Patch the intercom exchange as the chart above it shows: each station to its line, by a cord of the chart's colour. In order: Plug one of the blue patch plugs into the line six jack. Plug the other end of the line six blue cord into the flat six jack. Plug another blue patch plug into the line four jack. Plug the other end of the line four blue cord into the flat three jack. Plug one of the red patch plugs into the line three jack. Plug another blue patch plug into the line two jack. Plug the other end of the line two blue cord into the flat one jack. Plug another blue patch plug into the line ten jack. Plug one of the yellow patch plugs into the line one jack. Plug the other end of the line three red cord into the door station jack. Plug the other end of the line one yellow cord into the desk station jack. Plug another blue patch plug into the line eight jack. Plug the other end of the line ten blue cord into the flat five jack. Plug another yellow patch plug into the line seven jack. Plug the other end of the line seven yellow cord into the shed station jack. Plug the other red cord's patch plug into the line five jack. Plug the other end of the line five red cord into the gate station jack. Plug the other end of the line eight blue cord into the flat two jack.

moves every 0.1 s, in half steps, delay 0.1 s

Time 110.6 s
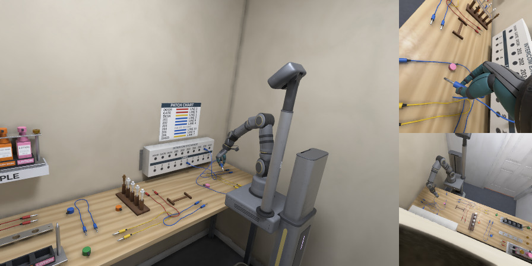C515 R556653621521597514406524477002t515529605i513550606m506538554e601559567

R467448552515574534500
R466448553513574535500
R463446550511574538500
R459446546509574539500
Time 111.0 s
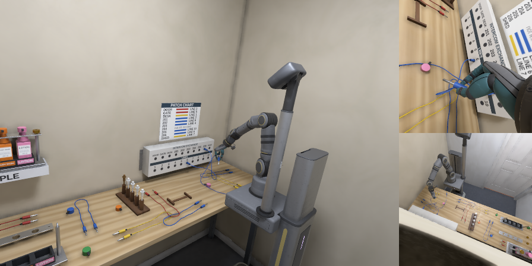C515 R550645629510598515402507518002t514529605i514551606m506538554e603557562

R453446538507572542500
R443446528502572544500
R434450508498570545500
R425454486494568547500t501510497i501489496
